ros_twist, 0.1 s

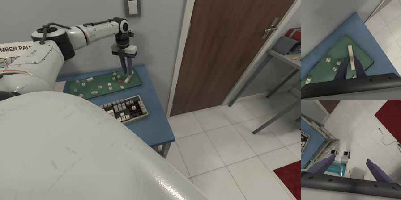R 315 -201 1265, 0 0 -100, 0 -100 0, 128. L 503 566 895, 0 0 -100, 43 -90 0, 25. Base. Head 41 49. Camera 129 51 1337, 50 44 -75, 66 -75 0

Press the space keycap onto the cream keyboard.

right_twist: {linear: {x: 0.000, y: 0.000, z: 0.000}, angular: {x: 0.00, y: 0.00, z: 0.00}}
right_gripper: {position: 0.128}
left_twist: {linear: {x: 0.000, y: 0.000, z: 0.000}, angular: {x: 0.00, y: 0.00, z: 0.00}}
left_gripper: {position: 0.025}
cmd_vel: {linear: {x: 0.000, y: 0.000}, angular: {z: 0.00}}
head: {pan: 0.00, tilt: 0.00}
